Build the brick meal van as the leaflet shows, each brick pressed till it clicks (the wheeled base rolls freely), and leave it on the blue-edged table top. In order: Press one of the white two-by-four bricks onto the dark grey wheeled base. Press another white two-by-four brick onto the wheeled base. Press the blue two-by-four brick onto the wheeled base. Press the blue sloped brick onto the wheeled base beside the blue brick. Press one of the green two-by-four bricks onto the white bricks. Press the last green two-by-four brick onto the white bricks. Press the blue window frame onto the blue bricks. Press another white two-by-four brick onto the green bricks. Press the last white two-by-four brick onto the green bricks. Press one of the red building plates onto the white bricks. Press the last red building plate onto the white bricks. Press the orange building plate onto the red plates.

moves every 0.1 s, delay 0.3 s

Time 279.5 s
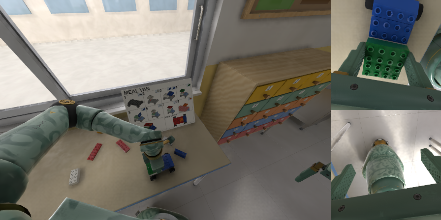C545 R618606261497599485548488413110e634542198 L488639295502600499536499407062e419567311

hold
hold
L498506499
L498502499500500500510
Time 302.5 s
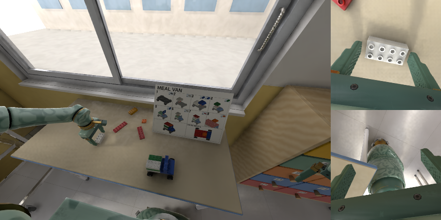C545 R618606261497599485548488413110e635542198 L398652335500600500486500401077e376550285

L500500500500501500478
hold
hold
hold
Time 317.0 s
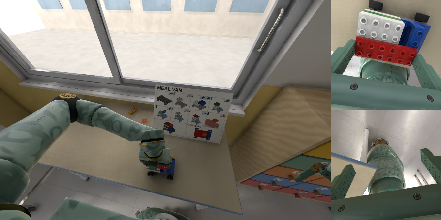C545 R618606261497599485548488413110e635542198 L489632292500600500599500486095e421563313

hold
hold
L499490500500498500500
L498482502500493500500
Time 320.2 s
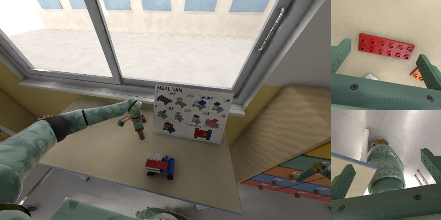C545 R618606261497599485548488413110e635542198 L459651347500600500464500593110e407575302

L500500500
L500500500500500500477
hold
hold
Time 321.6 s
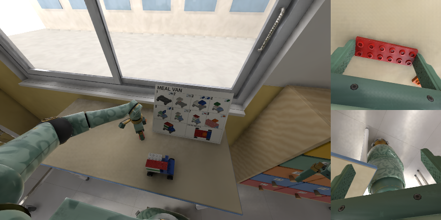C545 R618606261497599485548488413110e635542198 L459654347500600500464500593095e408578301

L504466493500526500500
L509468487500531500500
L513472480500533500500
L517480474500533501500
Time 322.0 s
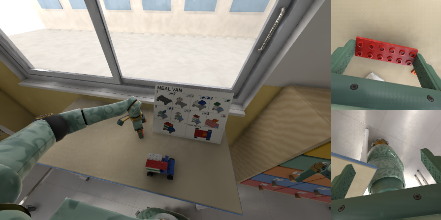C545 R618606261497599485548488413110e635542198 L459646347500600500473500596095e406574302

L519486471500533501500
L520490470500532500500
L520491468499532500500
L520491468499532500500
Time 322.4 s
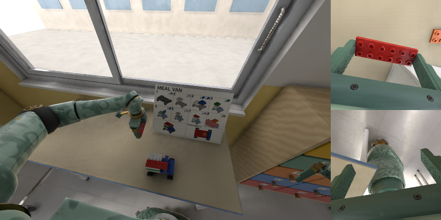C545 R618606261497599485548488413110e635542198 L465635339500600501521499598095e403566304

L520491469500532500500
L520492469500532500500
L520492469500532500500
L521491468500532500500
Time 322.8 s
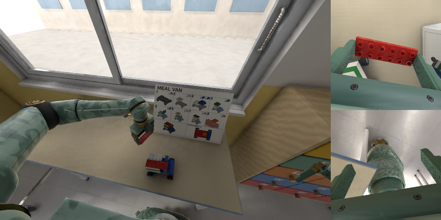C545 R618606261497599485548488413110e635542198 L473631326500600500564500576095e405564306

L521491469500532500500
L519493470499531500500e522490511
L518494471499530500500e523491510
L513501480500525500500
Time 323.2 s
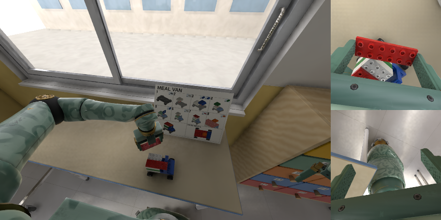C545 R618606261497599484548488413110e635542198 L482627312500600501593500537095e411561310

L507508489500518500500
L502508496500509500500
L501504499
hold
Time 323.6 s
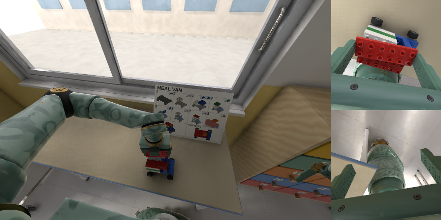C545 R618606261497599485548488413110e634542198 L490625301500600500600500493095e420558314

hold
hold
hold
hold
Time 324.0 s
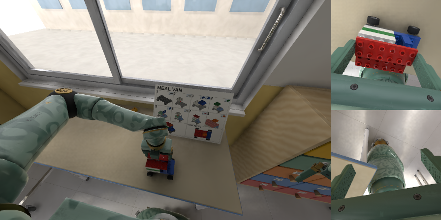C545 R618606261497599485548488413110e634542198 L491628300500600500599500485095e421559314

L499499500
hold
L499500500
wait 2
L499504499499500500500
L499508499
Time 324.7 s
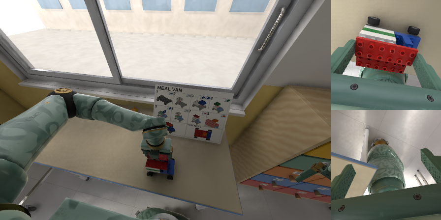C545 R618606261497599485548488413110e635542198 L490627300500600500599500485095e421559314

L499507499
L500505499
L500504500
L500505500
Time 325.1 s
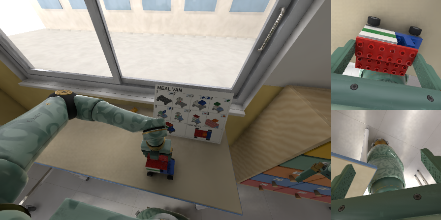C545 R618606261497599485548488413110e635542198 L490630300500600499599500485095e421560314

L500510500
L499515500
L498514500
hold
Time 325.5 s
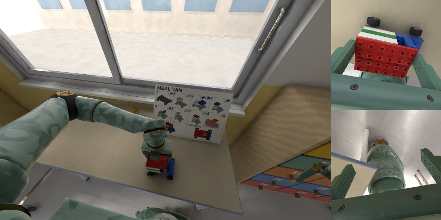C545 R618606261497599485548488413110e635542198 L490631300500600500599500485095e421561314

hold
hold
L498506500
L498501500499501500510
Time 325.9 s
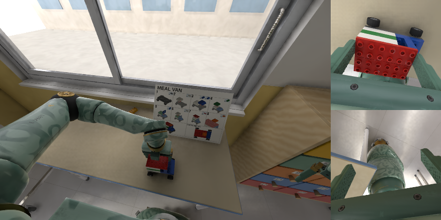C545 R618606261497599485548488413110e635542198 L491632300500600500599500485095e421562314

L499500500499501500508
hold
L500499499500500500500
hold
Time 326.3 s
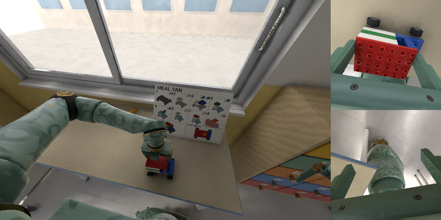C545 R618606260497599484548488413110e635542198 L490631300500600499599500485105e421561313

hold
hold
L500491500500499500500
L498482502500496500494
L489484513500488500500
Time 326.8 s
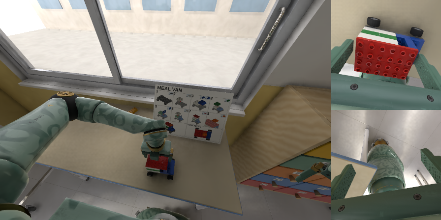C545 R618606261497599485548488413110e635542198 L490632300500600499599500485103e421561313

L480491526500480500494
L474497535500474500500
L471502540500472500493
L469505541500472500500
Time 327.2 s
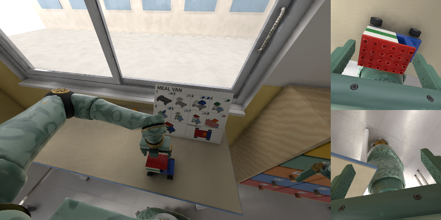C545 R618606261496599485548488413110e634542198 L488626302500600499600500493097e418559313

L469505541500472500494
L470505542501471500500
L471505542501471501493
L474506544500472501500
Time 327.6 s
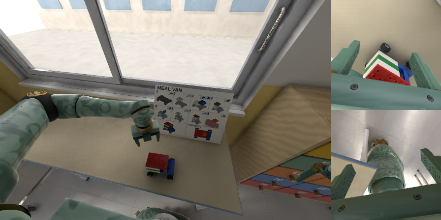C545 R618606261496599485548488413110e634542198 L476627318500600499594500533084e406558309

L478506546500472500493
L484507547501472500500
L490508549501472500494
L500510548501472500500
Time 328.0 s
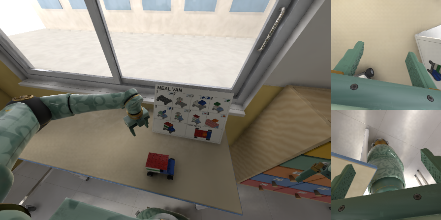C545 R618606261497599485548488413110e635542198 L464629337500600499571501570071e401559306

L507513547501473500495
L509521538501475500500
L507527525501478501500
L505525513501483501500
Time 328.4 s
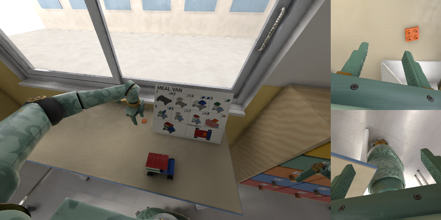C545 R618606261497599485548488413110e635542198 L459633358501600499535501594058e409562309

L503519504501489500500
L501510501502495500500
L501503500501498500497
hold
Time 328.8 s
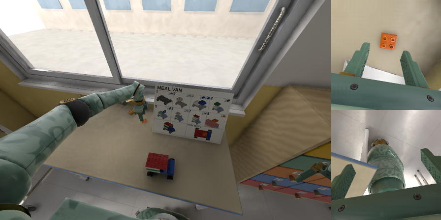C545 R618606260497599485548488413110e634542198 L461643370500600499503501600053e424568312

hold
hold
hold
L499507500
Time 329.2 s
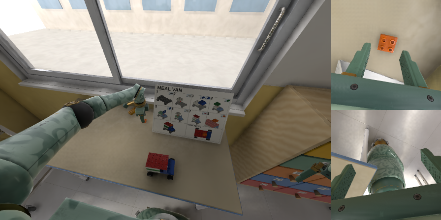C545 R618606261497599485548488413110e635542198 L462646371500600499497501600050e426569312

L498514501501501500500
L499515501
L500513500
L500508499
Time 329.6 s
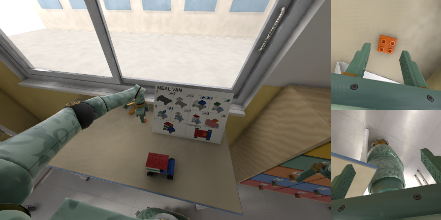C545 R618606261497599485548488413110e635542198 L461648371500600500498500600050e426570311

hold
hold
L500499500500500500468
hold
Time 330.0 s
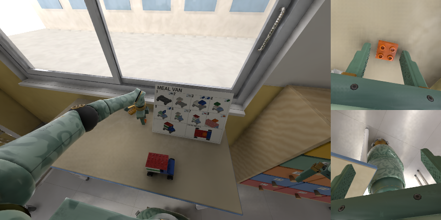C545 R618606261497599485548488413110e635542198 L461653371500600500499500600050e429573311

hold
hold
hold
L500500500500500500492
hold
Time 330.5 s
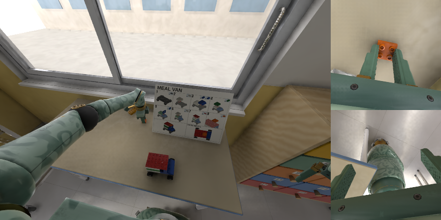C545 R618606261497599485548488413110e635542198 L461652371500600500499500600025e429573311

hold
L500490499500500500490
L499479499500502500500
L498468496500509500500
L498462489500517500500
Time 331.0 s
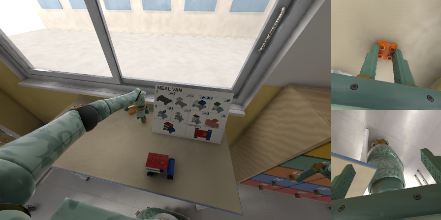C545 R618606261497599485548488413110e635542198 L461652371500600500499500600025e429573311

L495463476500522500500
L492469463499525501500
L494478454499526501500
L500485449498526500500
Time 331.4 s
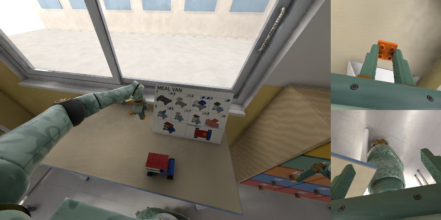C545 R618606260496599484548488413110e634542198 L461638368500600502516498599025e420567311

L509490449498526500500
L516492451499526500500
L523493453499526500500
L528493454499526500500
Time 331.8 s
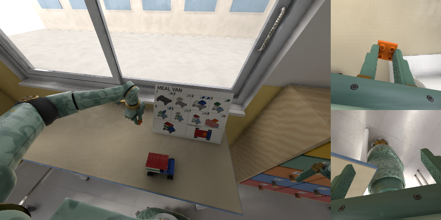C545 R618606261496599485548488413110e635542198 L460629348500600501552499586025e404560307

L531494457499526500500
L532495458499526500500
L533495458500526500500e523497512
L533495458500525500500
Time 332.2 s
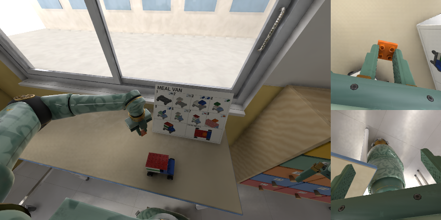C545 R618606261497599485548488413110e635542198 L470626328500600501580500560025e402559306

L533495459500525500500
L532495460499525500500
L530496464499523500500
L525499469500520500500
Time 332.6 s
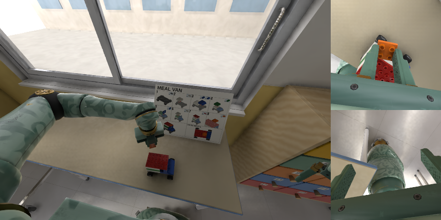C545 R618606261497599485548488413110e635542198 L485624311500600501597500525025e411558311

L516505479500515500500
L508510489500510500500
L503508497
L500503499
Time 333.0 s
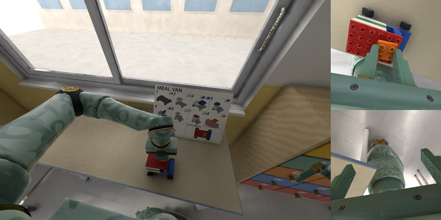C545 R618606261497599484548488413110e634542198 L496623296500600501600500492025e427558316

L499500499500501500500
hold
L500500500
hold
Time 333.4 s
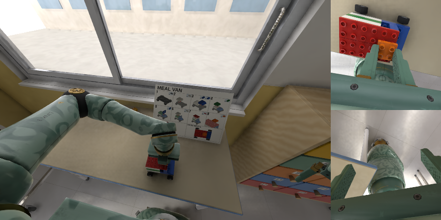C545 R618606261497599485548488413110e635542198 L498626294500600501599500486025e430560316

hold
L500499500
hold
L500500501499499499500
L499501501498499499500
L499503501
L500503500500500499500
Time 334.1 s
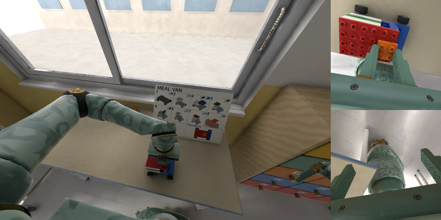C545 R618606261497599485548488413110e635542198 L498626295500600501599500485025e430560316

L500504500
L500505500
L499508500
L499512500
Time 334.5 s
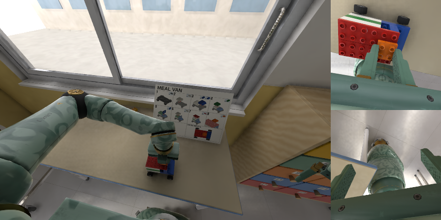C545 R618606261497599485548488413110e635542198 L498627295501600499599499486025e429561315

L499511500
hold
hold
L498505500
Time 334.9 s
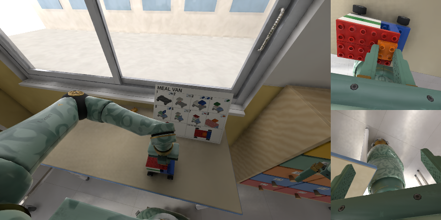C545 R618606261497599485548488413110e635542198 L498629295501600499599499486025e429562315

L498501500499500500510
L499500500500500500509
L500500500500500500500
hold
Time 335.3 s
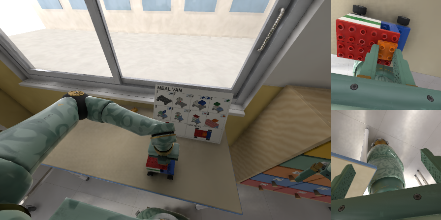C545 R618606261497599485548488413110e635542198 L498629295501600499599499486025e429562315

L500498499
L500490499
L500478500500500500516
L500465500
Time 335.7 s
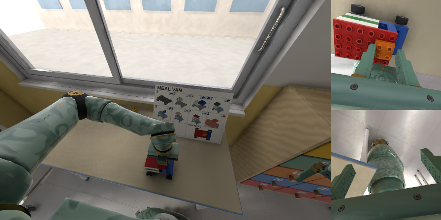C545 R618606261497599485548488413110e634542198 L498628295501600499599499486034e428562315

L500456500500500500528
L499454499
L499456499500500500507
L500465499
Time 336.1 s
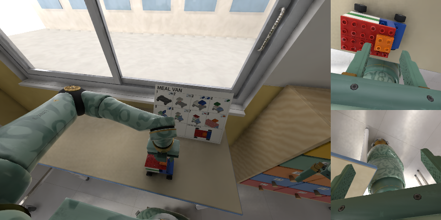C545 R618606261497599485548488413110e635542198 L498619295501600499599499486050e428556316

L500476500
L500488500
hold
hold
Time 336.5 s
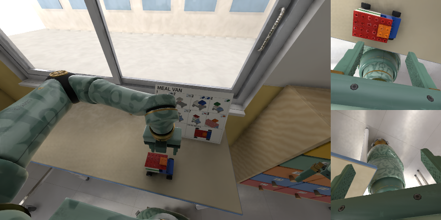C545 R618606261497599485548488413110e635542198 L498601295502600499599498486071e428546318

hold
L500500499
hold
L500500499
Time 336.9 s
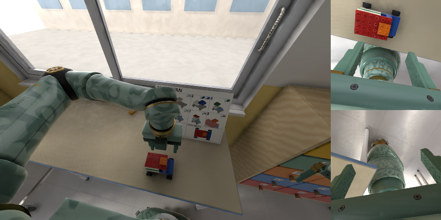C545 R618606261497599485548488413110e635542198 L498598295501600499599498486071e428544318

hold
hold
hold
hold
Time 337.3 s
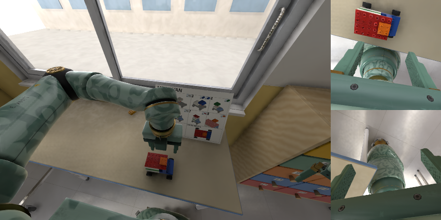C545 R618606261497599485548488413110e635542198 L498598295501600499599499486071e428544318

hold
hold
hold
hold
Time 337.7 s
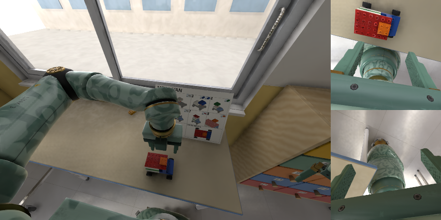C545 R618606261497599485548488413110e635542198 L498598295501600499599499486071e428544318

done
